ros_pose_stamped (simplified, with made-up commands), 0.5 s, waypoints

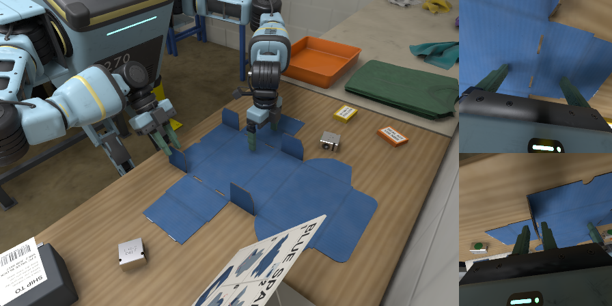R 418 -130 71, 51 3 -86, -1 100 3, 24. L 559 108 26, -1 3 -100, 0 100 3, 106. Base. Camera 937 -479 595, -49 55 -68, 77 64 -4
right_pose: {position: {x: 0.4179, y: -0.1303, z: 0.0709}, orientation: {x: 0.000, y: 0.965, z: 0.017, w: 0.263}}
right_gripper: {position: 0.0240}
left_pose: {position: {x: 0.5588, y: 0.1083, z: 0.0257}, orientation: {x: 0.001, y: -1.000, z: -0.013, w: 0.004}}
left_gripper: {position: 0.1055}
base: {forward: 0.0000, left: 0.0000, turn_left: 0.000}

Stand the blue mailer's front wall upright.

right_pose: {position: {x: 0.4183, y: -0.1337, z: 0.0623}, orientation: {x: 0.001, y: 0.954, z: -0.006, w: 0.301}}
left_pose: {position: {x: 0.5599, y: 0.1085, z: 0.0033}, orientation: {x: 0.002, y: -1.000, z: -0.013, w: 0.001}}
base: {forward: 0.0000, left: -0.0001, turn_left: 0.000}
